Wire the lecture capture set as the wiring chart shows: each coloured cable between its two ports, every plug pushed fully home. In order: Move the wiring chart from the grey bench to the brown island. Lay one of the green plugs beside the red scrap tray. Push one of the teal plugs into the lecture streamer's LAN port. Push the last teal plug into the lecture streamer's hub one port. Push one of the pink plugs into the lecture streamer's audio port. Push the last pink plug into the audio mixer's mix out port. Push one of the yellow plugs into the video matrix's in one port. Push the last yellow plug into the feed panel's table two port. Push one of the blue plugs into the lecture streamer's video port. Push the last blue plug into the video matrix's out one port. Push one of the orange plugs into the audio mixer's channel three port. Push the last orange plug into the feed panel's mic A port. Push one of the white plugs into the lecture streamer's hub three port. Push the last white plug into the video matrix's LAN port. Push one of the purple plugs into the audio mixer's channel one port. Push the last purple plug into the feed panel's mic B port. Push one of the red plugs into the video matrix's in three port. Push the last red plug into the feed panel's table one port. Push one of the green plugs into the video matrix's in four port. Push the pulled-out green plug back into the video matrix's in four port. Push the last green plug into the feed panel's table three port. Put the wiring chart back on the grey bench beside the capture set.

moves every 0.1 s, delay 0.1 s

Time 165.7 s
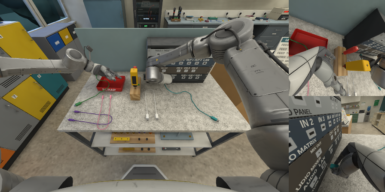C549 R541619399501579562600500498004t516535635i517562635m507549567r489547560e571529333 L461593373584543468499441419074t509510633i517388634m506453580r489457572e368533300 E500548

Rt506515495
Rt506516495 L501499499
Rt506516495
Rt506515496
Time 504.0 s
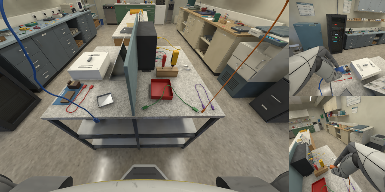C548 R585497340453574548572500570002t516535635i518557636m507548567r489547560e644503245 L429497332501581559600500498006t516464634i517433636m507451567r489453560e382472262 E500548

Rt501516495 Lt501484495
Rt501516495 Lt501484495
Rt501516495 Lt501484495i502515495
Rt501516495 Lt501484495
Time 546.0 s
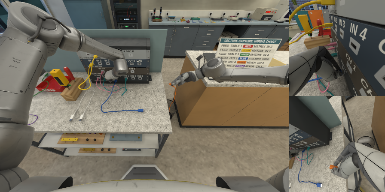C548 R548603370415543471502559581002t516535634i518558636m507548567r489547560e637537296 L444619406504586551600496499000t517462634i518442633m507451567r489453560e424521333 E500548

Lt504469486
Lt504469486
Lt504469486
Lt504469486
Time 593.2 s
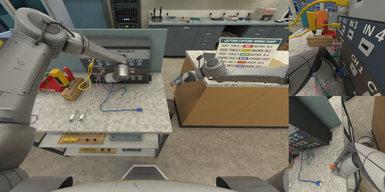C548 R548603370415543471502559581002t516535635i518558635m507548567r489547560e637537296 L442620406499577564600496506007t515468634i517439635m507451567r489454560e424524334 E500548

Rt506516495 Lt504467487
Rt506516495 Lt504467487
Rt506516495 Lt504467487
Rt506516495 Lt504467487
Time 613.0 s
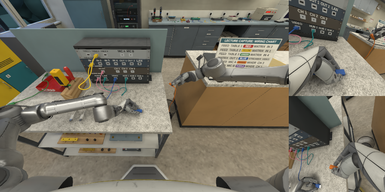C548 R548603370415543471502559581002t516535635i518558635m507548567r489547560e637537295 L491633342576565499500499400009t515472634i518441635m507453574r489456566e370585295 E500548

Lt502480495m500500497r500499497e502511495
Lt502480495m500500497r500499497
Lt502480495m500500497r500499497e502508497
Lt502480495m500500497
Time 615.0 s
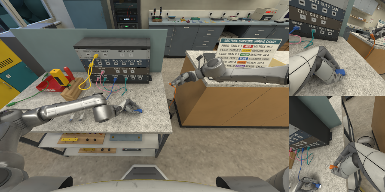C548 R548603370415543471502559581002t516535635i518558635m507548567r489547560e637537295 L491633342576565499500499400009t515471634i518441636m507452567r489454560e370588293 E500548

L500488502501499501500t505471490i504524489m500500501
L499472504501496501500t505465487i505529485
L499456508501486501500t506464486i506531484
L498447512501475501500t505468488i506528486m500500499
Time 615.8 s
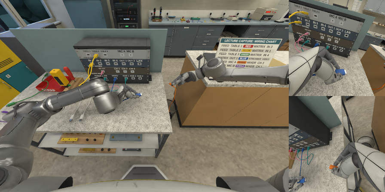C548 R548603370415543471502559581002t516535635i518558635m507548567r489547560e637537295 L489605354566567534546500411007t515470634i518440636m507452567r489454560e381589304 E500548

L490458537499465502500t505466487e546457552
L487462540499465502500t505466487e541442547
L482471543499465502500t505465487e534437537
L477479545499466502500t505465487e528426528
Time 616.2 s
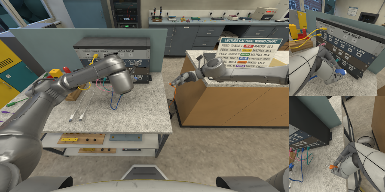C549 R548603370415543471502559581002t516535635i518558635m507548567r489547560e637537295 L483589371542569560583499444008t515470634i518440636m507452567r489454560e398575323 E500548

L472489544499467501500t505466487e524428520
L469495541499469501500t505466487e523444514
L472501532499475501500t505466487e520464508
L477503524499483501500t505466487e515475505
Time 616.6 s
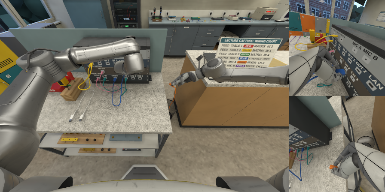C549 R548603370414543471502559581002t516535635i518558635m507548567r489547560e637537294 L470586391508570571599500489007t515469634i518440636m507452567r489454560e410545332 E500548

L482505517499491500500t505466487e508482502
L486503513t505466487e502487500
L491501506500499500500t505466487e501494500
Lt505466487e501497500
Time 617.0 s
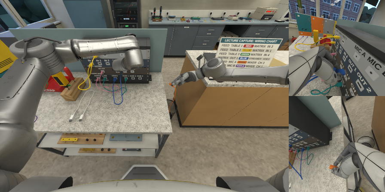C549 R548603370415543471502559581002t516535635i518558635m507548567r489547560e637537294 L464588397502571571600500497007t515469634i518440636m507452567r489454560e412539332 E500548

Lt504473491i504525489
L500499499t503481495i502517494r500499499
Lt503483495i502515494
hold
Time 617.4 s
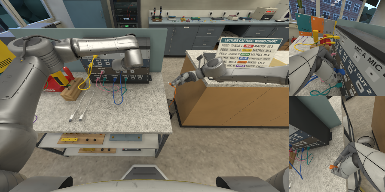C549 R548603370415543471502559581002t516535635i518558635m507548567r489547560e637537294 L464588397502570571600500497008t515469634i517439636m507452567r489453560e412538332 E500548

Li503517494r500500501
hold
hold
hold
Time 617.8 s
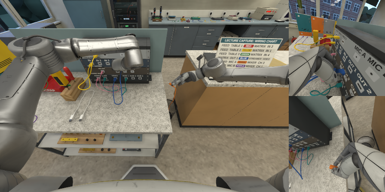C549 R548603370415543471502559581002t516535635i518558635m507548567r489547560e637537294 L464588397502571571600500497008t515469634i517438637m507452567r489453560e412538332 E500548

hold
hold
hold
hold
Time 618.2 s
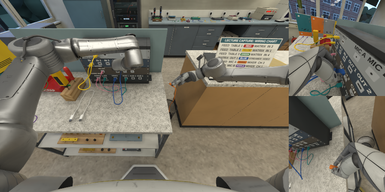C549 R548603370415543471502559581002t516535635i518558635m507548567r489547560e637537294 L465588397502571571600500497008t515469634i517438637m507452567r489453560e412538332 E500548

hold
hold
Lt503485496i503518493
hold
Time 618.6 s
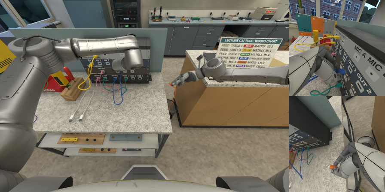C549 R548603370415543471502559581002t516535635i518558635m507548567r489547560e637537294 L465588397502571571600500497008t515469634i517438637m507452567r489453560e412538332 E500548

hold
hold
hold
hold
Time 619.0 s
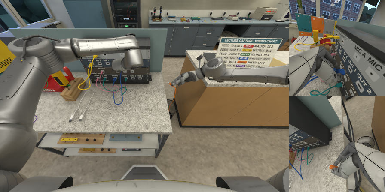C549 R548603370415543471502559581002t516535635i518558635m507548567r489547560e637537294 L465588397502571571600500497008t515470634i517439636m507452567r489453560e412538332 E500548

hold
hold
hold
hold
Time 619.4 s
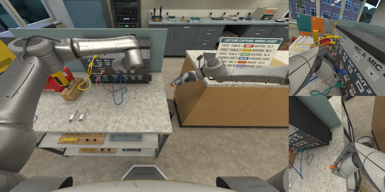C549 R548603370415543471502559581002t516535635i518558635m507548567r489547560e637537294 L465588397502571571600500497008t515470634i517439636m507452567r489453560e412538332 E500548

hold
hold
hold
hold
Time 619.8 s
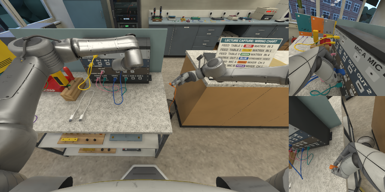C549 R548603370415543471502559581002t516535635i518558635m507548567r489547560e637537294 L465588397502571571600500497008t515470634i517439636m507452567r489453560e412538332 E500548

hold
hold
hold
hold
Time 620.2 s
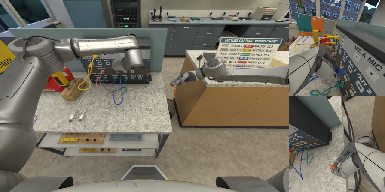C549 R548603370415543471502559581002t516535635i518558635m507548567r489547560e637537294 L465588397502571571600500497008t515470634i517439636m507452567r489453560e412538332 E500548

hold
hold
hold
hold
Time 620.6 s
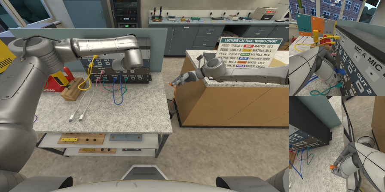C549 R548603370415543471502559581002t516535635i518558635m507548567r489547560e637537294 L465588397502571571600500497008t515470634i517439636m507452567r489453560e412538332 E500548

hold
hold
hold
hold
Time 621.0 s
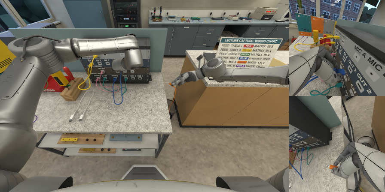C549 R548603370415543471502559581002t516535635i518558635m507548567r489547560e637537294 L465588397502571571600500497008t515470634i517439636m507452567r489453560e412538332 E500548

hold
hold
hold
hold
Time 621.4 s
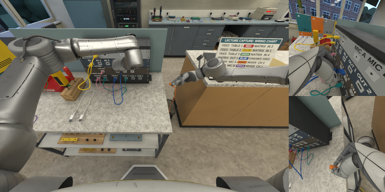C549 R548603370415543471502559581002t516535635i518558635m507548567r489547560e637537294 L465588397502571571600500497008t515470634i517439636m507452567r489453560e412538332 E500548

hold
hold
L499499501501498500500
L498498503502496499500e507497502
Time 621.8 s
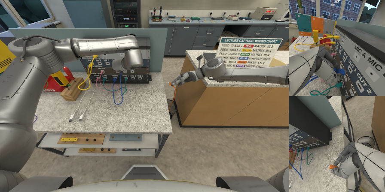C549 R548603370415543471502559581002t516535635i518558635m507548567r489547560e637537294 L464588397502570571600500498008t515470634i517439636m507452567r489453560e412538332 E500548

L499498504504495499500t502483496
L499498504504495499500t502483496e511494503
L499499503503496500500t502483496e509494502
L499499504503497500500t502481495i503518493
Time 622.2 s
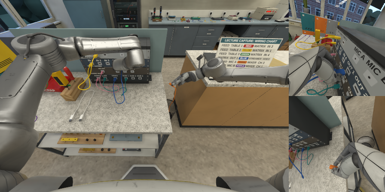C549 R548603370415543471502559581002t516535635i518558635m507548567r489547560e637537294 L464588400497567574600499505008t515470635i517440636m507452567r489453560e416536333 E500548

L499500504t502483495i503517493e509495502
L499500505t502483495e507493501
Lt502481495i503518493
Lt502478493i504521491
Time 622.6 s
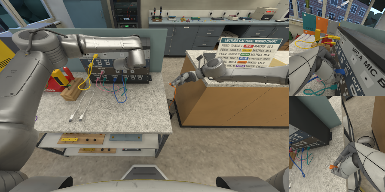C549 R548603370415543471502559581002t516535635i518558635m507548567r489547560e637537295 L464588402496565576600499506008t515470634i517440636m507452567r489453560e418533334 E500548

L498499501t503475492i505524489
Lt503472490i505527487
Lt503469489i506530485
Lt504466487i507533483
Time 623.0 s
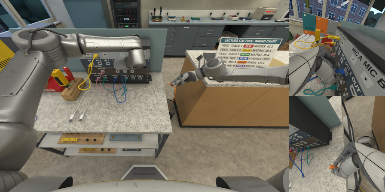C549 R548603370415543471502559581002t516535635i518558635m507548567r489547560e637537295 L464588402496566575600499506008t515469634i517440636m507452567r489453560e418533334 E500548

Lt504466487
L499500500t504466487
Lt504466487
Lt504466487
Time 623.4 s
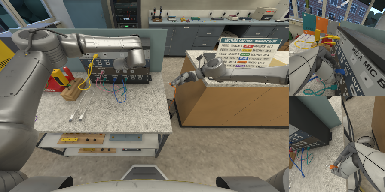C549 R548603370415543471502559581002t516535635i518558635m507548567r489547560e637537295 L464588402496566575600499506007t515469634i517440636m507452567r489453560e418533334 E500548

Lt504466487
Lt504466487
Lt504466487
Lt504466487
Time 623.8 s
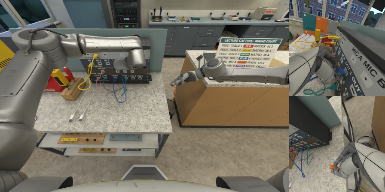C549 R548603370415543471502559581002t516535635i518558635m507548567r489547560e637537295 L464588402496566575600499506007t515469634i517440636m507452567r489453560e418533334 E500548

Lt504466487
Lt504466487
Lt504466487
Lt504466487
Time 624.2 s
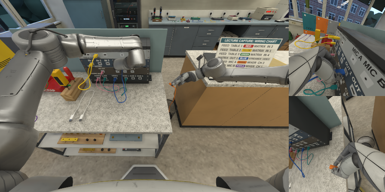C549 R548603370415543471502559581002t516535635i518558635m507548567r489547560e637537295 L464588402496566575600499506007t515469634i517440636m507452567r489453560e418533334 E500548

Lt504466487
Lt504466487
Lt504466487
Lt504466487
Lt504466487
Lt504466487
Lt504466487
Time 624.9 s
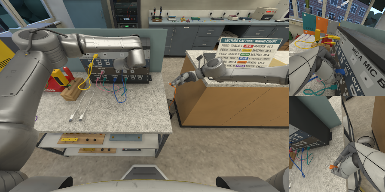C549 R548603370415543471502559581002t516535635i518558635m507548567r489547560e637537295 L464588402496566575600499506007t515469634i517440636m507452567r489453560e418533334 E500548

Lt504466487
Lt503466487
Lt503466487
Lt503466487
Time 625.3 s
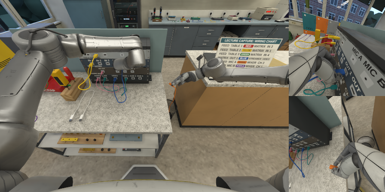C549 R548603370415543471502559581002t516535635i518558635m507548567r489547560e637537295 L464588402496566575600499506007t515469634i517440636m507452567r489453560e418533334 E500548

Lt503466487
Lt503466487
Lt503466487
Lt503466487
